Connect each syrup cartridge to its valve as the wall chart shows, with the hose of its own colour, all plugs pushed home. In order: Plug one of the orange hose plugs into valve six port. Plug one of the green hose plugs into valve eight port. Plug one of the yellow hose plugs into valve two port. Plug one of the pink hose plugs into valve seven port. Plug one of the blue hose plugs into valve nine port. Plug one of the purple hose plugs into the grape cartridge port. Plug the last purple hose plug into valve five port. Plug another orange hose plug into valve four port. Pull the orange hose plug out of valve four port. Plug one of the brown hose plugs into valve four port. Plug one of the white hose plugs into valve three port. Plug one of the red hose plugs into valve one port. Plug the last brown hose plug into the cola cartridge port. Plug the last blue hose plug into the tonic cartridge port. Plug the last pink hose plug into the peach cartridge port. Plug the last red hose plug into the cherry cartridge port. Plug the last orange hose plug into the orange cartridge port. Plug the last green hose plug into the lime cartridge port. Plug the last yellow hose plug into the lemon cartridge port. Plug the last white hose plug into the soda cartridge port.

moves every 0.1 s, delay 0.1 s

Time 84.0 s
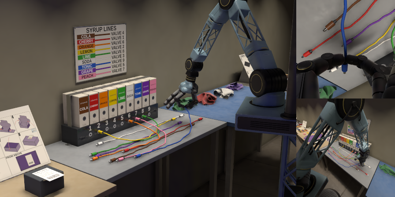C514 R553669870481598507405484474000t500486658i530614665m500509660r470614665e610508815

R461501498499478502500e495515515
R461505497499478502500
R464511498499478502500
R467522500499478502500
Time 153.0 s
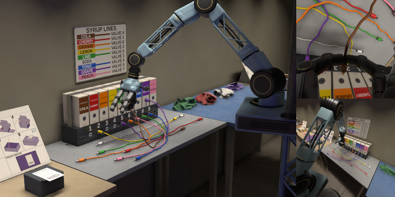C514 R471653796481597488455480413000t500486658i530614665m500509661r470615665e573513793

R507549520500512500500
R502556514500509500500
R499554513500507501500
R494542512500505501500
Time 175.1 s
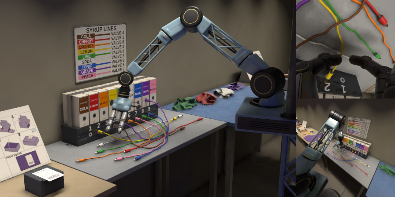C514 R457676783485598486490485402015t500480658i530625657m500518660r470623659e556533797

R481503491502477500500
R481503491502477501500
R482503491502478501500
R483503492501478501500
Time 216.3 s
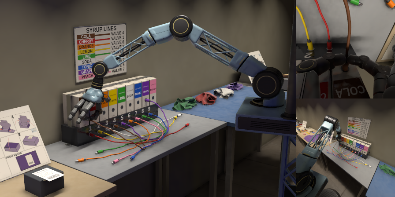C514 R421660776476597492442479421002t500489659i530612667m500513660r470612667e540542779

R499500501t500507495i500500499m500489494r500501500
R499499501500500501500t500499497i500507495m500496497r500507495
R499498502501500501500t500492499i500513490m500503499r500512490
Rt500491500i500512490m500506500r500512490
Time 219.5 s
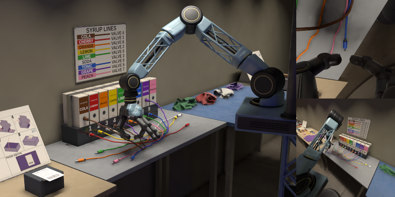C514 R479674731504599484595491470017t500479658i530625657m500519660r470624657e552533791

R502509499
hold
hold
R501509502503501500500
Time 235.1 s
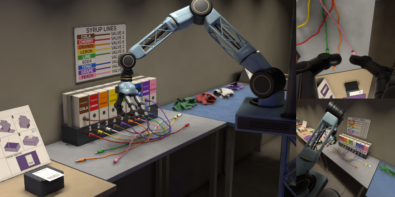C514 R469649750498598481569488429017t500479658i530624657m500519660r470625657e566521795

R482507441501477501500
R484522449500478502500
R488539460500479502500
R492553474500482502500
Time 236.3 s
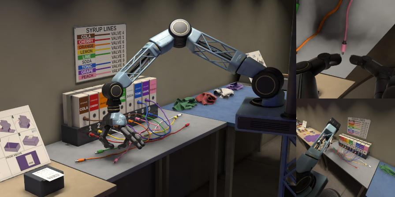C514 R459679720505599484597491478017t500479658i530625657m500519660r470625657e538548782

R500502501
R501510503500502499500
R503520506501504499500
R504529509501506498500
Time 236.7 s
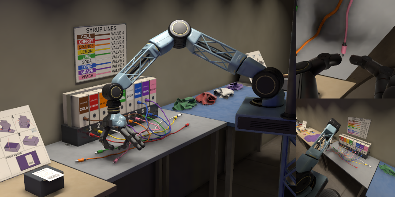C514 R460682721506599484597490476017t500479658i530625657m500519660r470625657e538549783

R504531510501506498500
R503525508500504498500
R502514504500503499500
hold
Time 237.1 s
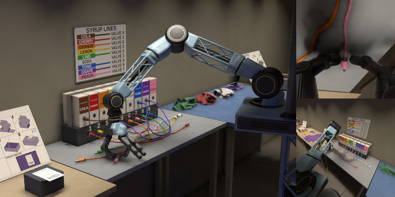C514 R461693724508598484594488469017t500479658i530625657m500519660r470625657e535555783

R501501501
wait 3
R500501500
R500502501
R501503501
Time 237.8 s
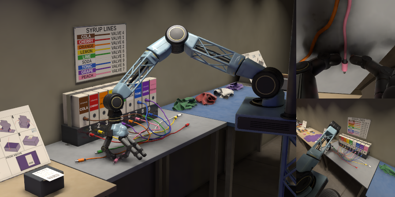C514 R461694724507599485594488468017t500479658i530625657m500519660r470625657e535556783

Rt500503500m500498500
R500501500t500506500m500495500
Rm500495500
Rt500505500m500495500
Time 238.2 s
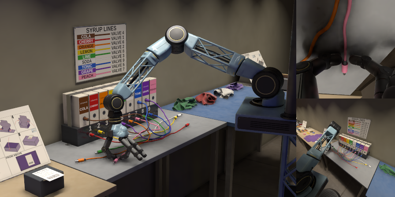C514 R461695725507599485594488468013t500481658i530625657m500517660r470625657e534556783

Rt500504500m500494500
Rt500503500m500495500
Rt500504500m500494500
Rt500505499m500494499
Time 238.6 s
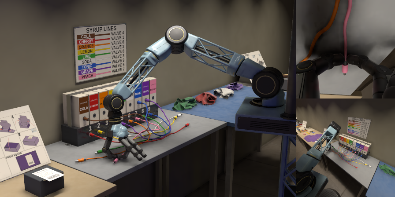C514 R461695725507599485594488468002t500486658i530625657m500511661r470625657e534556783

R500502500t500502499m500498499
Rt500503498i500499501m500494497r500498501
Rt500504497i500493506m500492495r500494505
R501501500m500492496r500493506
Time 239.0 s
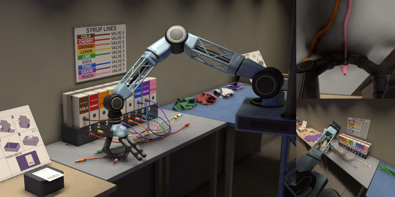C514 R461695725507599485594488468001t500487659i530625657m500511662r470624658e534556783

R501501500i500492506r500492506
Ri500492506r500492506
Ri500492506r500492506
Ri500492505r500492505
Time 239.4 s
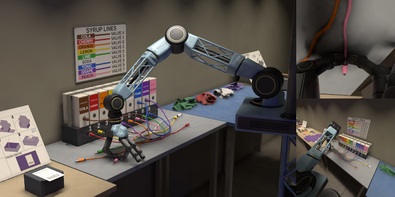C514 R461695725507599485594488468000t500487658i530615664m500510661r470615665e534556783

Ri500492505r500492505
R500498500t500505497i500494504m500491495r500494504
R502488502499503499500t500506496i500496502m500489494
R504475505498506498500t500505497i500499500m500491495r500499500
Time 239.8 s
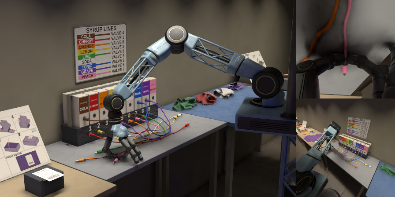C514 R461695725507599485594488468000t500487658i530606671m500510661r470606671e534556783

R508462512498511498500t500504498i500503498m500493497r500503498
R511455517497516498500i500506497r500505497
R514458522497519498500i500506497m500493496r500506497
R516465525497520498500i500503498m500492495r500503498
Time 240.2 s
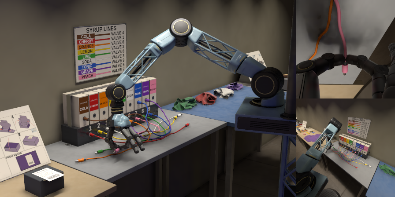C514 R464681729507598481588485454000t500487659i530607670m500510661r470607670e542545788

R517473527498520499500t500505497m500491495
R517477528498520500500r500501499
R518479528498520500500t500504498i500501499m500493496
R518480528498520499500i500503498r500503498
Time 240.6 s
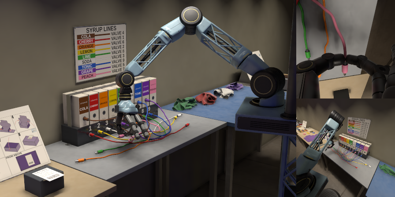C514 R471668740500597476570483431000t500487658i530610668m500509661r470610668e555531794

R518480527498520499500r500503498
R518480527498520500500i500503498
R518480528498520501500
R518480530498519500500
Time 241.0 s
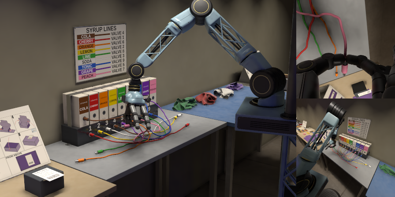C514 R479660751493596474546481414000t500487659i530613666m500509661r470613666e568520797

R519482533499519500500
R520484537499520500500
R523487543499519500500
R524491549500516499500
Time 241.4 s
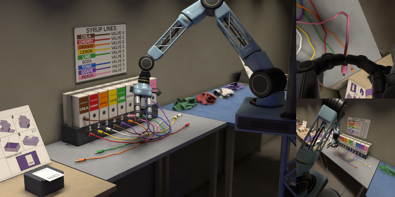C514 R487652765484596476520479404000t500487659i530614665m500509661r470613666e583509798

R524495551500514499500
R522498551500512499500
R523499552500511499500t500505497i500499501m500492495
R523499553500512499500t500504497m500493496
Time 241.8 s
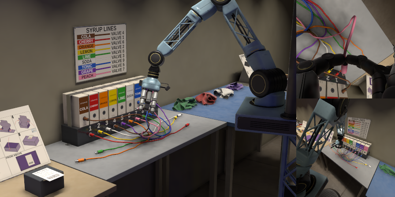C514 R497649786480596479498479402000t500487659i530614665m500509661r470613666e596505802

R523499552500512499500t500505497i500497502m500492495r500497502
R522499551500512499500t500504497i500495503m500493496r500495503
R522499551500512499500i500495503r500495503
R523499552501512499500t500504498i500496502r500496502
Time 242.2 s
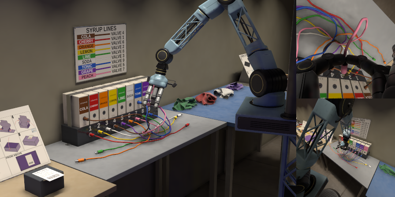C514 R507649808477596483481478404000t500487658i530611667m500509661r470611668e606504807

R523499552501511499500i500497502r500497502
R522499551500511499500t500505497i500496502m500492495r500496502
R523499552500512499500i500494503m500491495r500494503
R523499552500512499500i500496503m500493496r500496502
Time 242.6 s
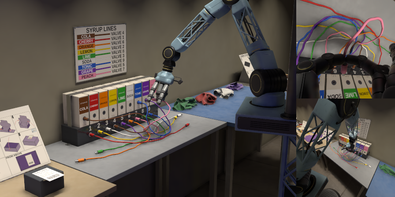C514 R516648831476596487464478409000t500487658i530606670m500509661r470606670e613504811

R522499551500512499500m500492495
R521501552500512499500i500498501m500491495r500498501
R518505553500511499500t500506497i500497501m500490495r500497502
R514511552500509498500i500497501r500496502
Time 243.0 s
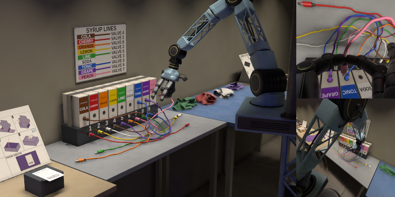C514 R526648853475596490449478417000t500487658i530602673m500509661r470602672e619506816

R506520550499507497500i500496502r500495503
R498528545499505497500t500507496i500496502m500489493
R493528533t500508495m500488492
R491523520500501499500m500487492
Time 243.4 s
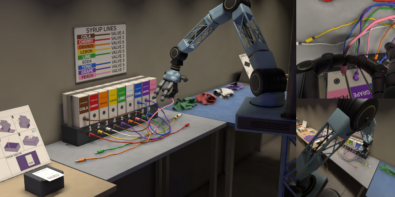C514 R529656874477597491439479424000t500487658i530598675m500509661r470597675e617516827

R494512508t500508495m500486492
Rt500509495i500501499m500486491r500501499
Rt500508496i500499500m500488493r500500499
Rt500505497i500499501m500491495r500499500
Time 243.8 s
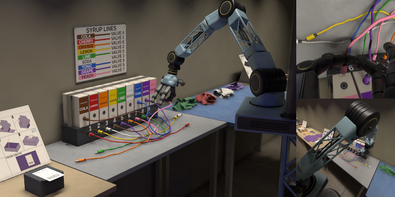C514 R527662879478597491438479424000t500487658i530596675m500508660r470596676e614522832

hold
R497498503500499500500i500499501r500499501
R491495509499497498500
R485493513498496497500i500499500
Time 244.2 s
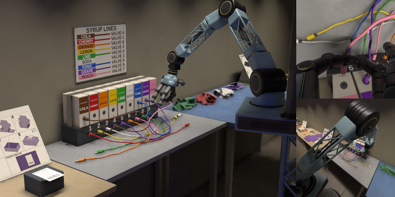C514 R527662880478597491439479424000t500487658i530596676m500509661r470595676e613522831

R483493515498495497500
R487493512498496497500t500504498i500502499m500494497r500502499
R494496506i500507497r500506497
Ri500509495r500509496
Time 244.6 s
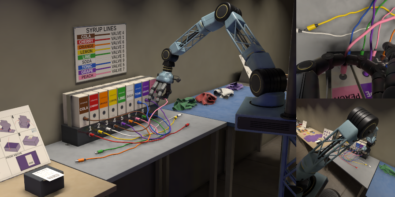C514 R521659885483598487443479421000t500487658i530595676m500509661r470595676e608528834

Ri500509495r500509496
Rr500506497
R499501500i500504498r500503498
R496502500r500502498
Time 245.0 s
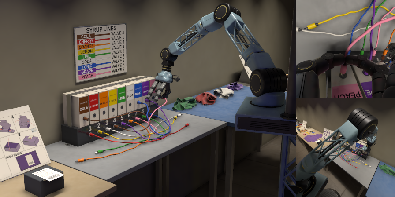C514 R520658886484598486443479421000t500487659i530605671m500509661r470605671e608528835

R495503501i500502499
R494504502
R496504502501500501500
R498502502503501504500
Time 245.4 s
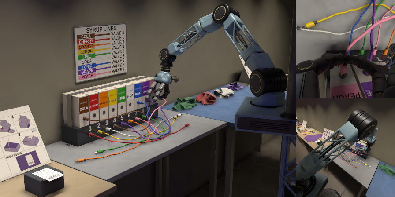C514 R518660886484598487443479421000t500487659i530607670m500509661r470607670e606530835

R500500501504502506500
R501499502504502506500r500501500
R499500501503501505500
hold
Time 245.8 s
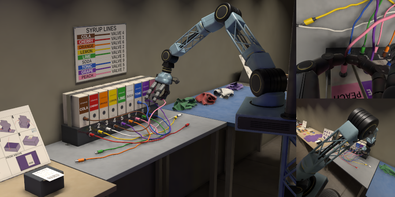C514 R518660887477597491442479421000t500487659i530608670m500509661r470608669e609528835

R500499501501500501500i500501499
Ri500502499r500501499
Ri500503498r500502498
R499500500i500504498r500504497
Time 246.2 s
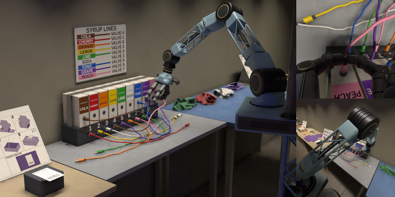C514 R518660887475597493443479421000t500487659i530608669m500509661r470609669e610527835

R497499501i500504497r500505497
R495499503i500504497r500505497
R494499505i500504497
R493499505r500502498
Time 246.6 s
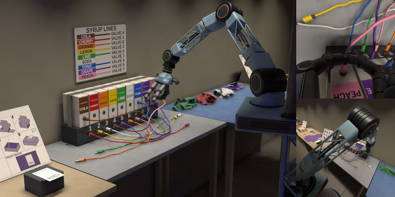C514 R517660887475597493443479421000t500487659i530613666m500509661r470614665e610527835

R494499504
R494498505i500501499r500502499
R493498506m500493496
R493499506
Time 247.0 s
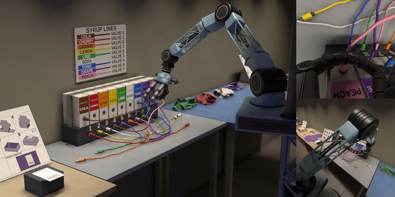C514 R516660888475597493443479421000t500487659i530616664m500510661r470617663e609528835

R493499505m500492496r500502498
R493498505
R492498505t500506496i500499501m500491495r500502498
R491498505t500507496i500498502m500490494r500502498
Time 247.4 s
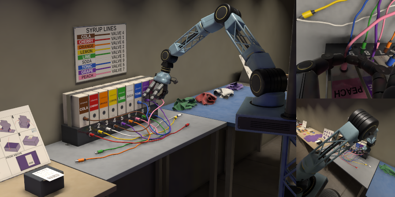C514 R515660890475597493442479421001t500486659i530616663m500510661r470617664e608529836

hold
Rt500508495i500497502m500488493r500503498
hold
Ri500498501m500487492r500503497
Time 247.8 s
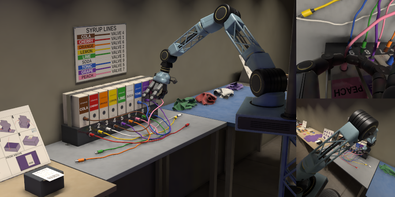C514 R514660890475597493442479421001t500486659i530614665m500510661r470614666e607530836

R499500500500500500500t500509494i500498501m500486492
Rt500506495i500501499m500490493r500504497
R499499499t500500497i500507495m500499497r500504497
R499498499t500494499i500511491m500507499r500512490
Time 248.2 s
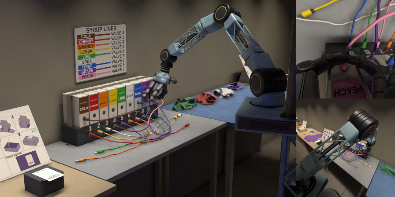C514 R514660890475597493442479421001t500486659i530612667m500510661r470613666e607529836

Rt500494500i500510492m500509500
Rt500494500i500507495m500509501r500506495
Rm500504500r500502498
R500499500
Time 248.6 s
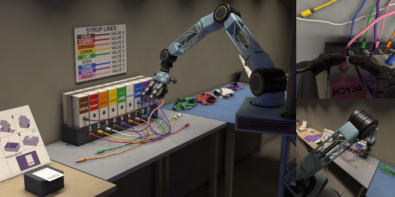C514 R514659890475597493442479421014t500480658i530624658m500517660r470624658e607529835

R504489496t500500499
R511477491t500501500
R523473482501504500500
R533478476501511500500
